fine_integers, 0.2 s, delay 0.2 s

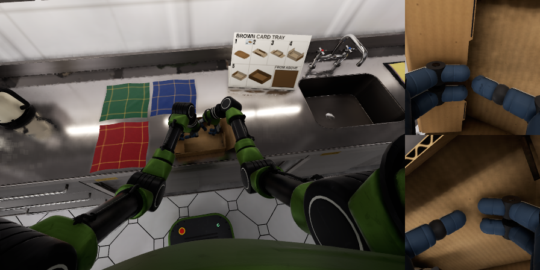R 588 -111 7, -10 16 -98, -47 -88 -10, 12, tips 0 -15 130, 12 14 131, -12 14 130. L 553 19 29, 0 37 -93, 0 -93 -37, 2, tips 0 8 128, 12 -11 128, -12 -12 128. Base. Camera 97 -10 873, 48 -7 -88, -15 -99 0
58824,-11129,655,-29133,7161,2080,1218,0,-1518,12958,1152,1387,13136,-1151,1434,13047,55279,1875,2867,-27604,-29,36,226,0,807,12791,1151,-1099,12769,-1151,-1161,12777,0,0,0

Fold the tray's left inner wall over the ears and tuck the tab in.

58594,-11212,-32,-29069,7162,2251,1968,0,-1544,12986,1151,2772,13825,-1151,1446,13040,55297,1881,2829,-27623,-31,76,1673,0,1613,12932,1151,-1764,13218,-1151,-1737,13291,1,-2,-1
